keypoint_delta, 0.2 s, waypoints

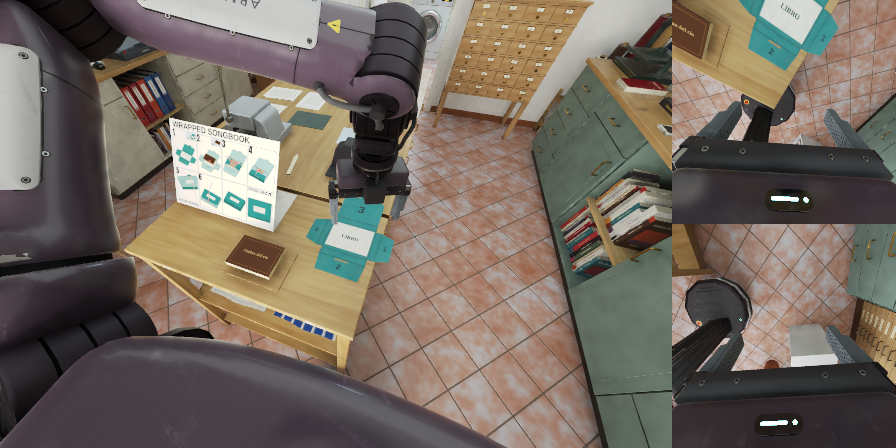R 599 400 -148, 0 100 0, 94 0 -34, 110. L 57 359 306, 0 100 -1, 100 0 8, 110. Base. Head 20 52. Camera 670, 0 78 62, 100 0 0

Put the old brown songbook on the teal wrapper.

R501501500 L460527510496501520502501482 B500500500 E499500
